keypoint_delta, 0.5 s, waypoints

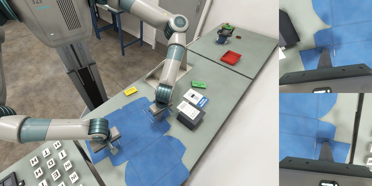R -155 708 190, 1 100 0, -83 1 -56, 0. L 112 708 365, 1 100 0, -83 1 -55, 0. Base. Camera 723, -1 78 63, 100 1 0

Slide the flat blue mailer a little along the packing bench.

R490462462498500499498499499 L534462493500499499500499499 B500500500
